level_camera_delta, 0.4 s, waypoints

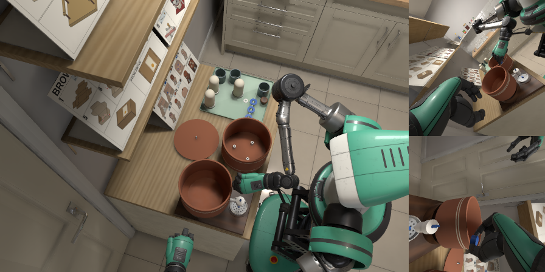R 128 1321 441, -38 76 53, -89 -16 -42, 9, tips 16 30 124, 15 63 125, 7 45 63, -10 43 56, -22 41 51. L -69 1168 180, -10 95 29, -25 26 -93, 24, tips 15 -27 124, 24 -66 126, 7 -66 125, -10 -41 66, -22 -39 60. Base. Camera 1556, 0 90 43, 100 0 0

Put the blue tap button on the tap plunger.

R513524455521479492491t500507499i501493498m500500500r500499499l501500501 L500500500500500500501t500500500i500500500m500499500r500500499l500500500 B500500500
